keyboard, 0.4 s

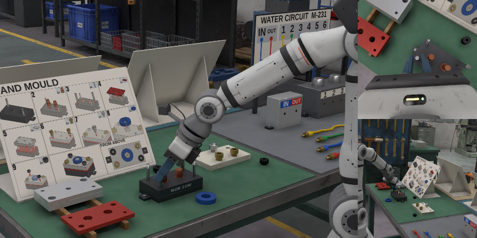R -37 557 1319, -53 84 13, 24 0 97, 20. Base. Camera 624, 0 30 95, 100 -1 0

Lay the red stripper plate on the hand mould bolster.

> r16 s1 q1
